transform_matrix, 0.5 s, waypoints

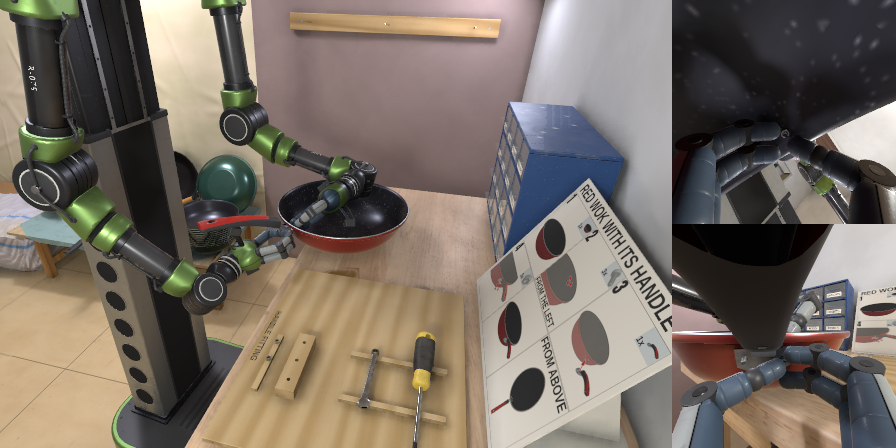R 328 16 940, 69 66 29, 67 -74 8, 0, tips 0 -7 130, 12 9 131, -12 2 128. L 328 23 952, -56 -70 -43, 41 -69 59, 6, tips 0 12 128, 12 -12 131, -12 -10 130. Base. Camera 699 -741 1439, -29 82 -49, 94 34 2
right matrix: -0.271 0.667 0.694 0.328 -0.137 -0.740 0.658 0.016 0.953 0.083 0.292 0.940; gripper: 0.000; thumb: 0.000 -0.007 0.130; index: 0.012 0.009 0.131; middle: -0.012 0.002 0.128
left matrix: 0.716 0.412 -0.563 0.328 -0.156 -0.692 -0.704 0.023 -0.680 0.592 -0.432 0.952; gripper: 0.006; thumb: 0.000 0.012 0.128; index: 0.012 -0.012 0.131; middle: -0.012 -0.010 0.130
base: 0.000 0.000 0.000

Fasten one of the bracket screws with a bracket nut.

right matrix: -0.269 0.667 0.695 0.328 -0.135 -0.740 0.659 0.017 0.954 0.083 0.289 0.940; thumb: 0.000 -0.001 0.126; index: 0.012 -0.001 0.125; middle: -0.012 0.001 0.127
left matrix: -0.053 0.814 -0.579 0.333 0.466 -0.493 -0.735 0.020 -0.883 -0.308 -0.353 0.954; gripper: 0.008; thumb: 0.000 0.012 0.130; middle: -0.012 -0.012 0.131
